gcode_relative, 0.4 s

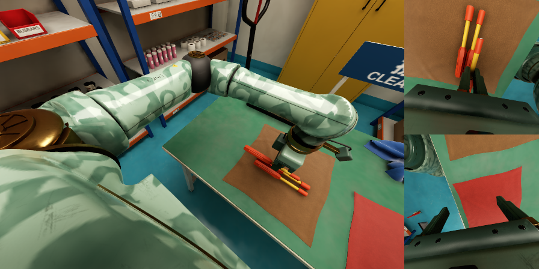R 382 -301 952, 0 0 -100, 100 1 0, 110. L 453 -18 874, -1 0 -100, -100 -2 1, 9. Base. Head 40 53. Camera 166 47 1267, 47 39 -80, 64 -77 0

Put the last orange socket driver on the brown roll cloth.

T2 G91 G1 X16.2 Y-45.4 Z-22.9 A0.1 B-0.1 C-0.2 S0.1
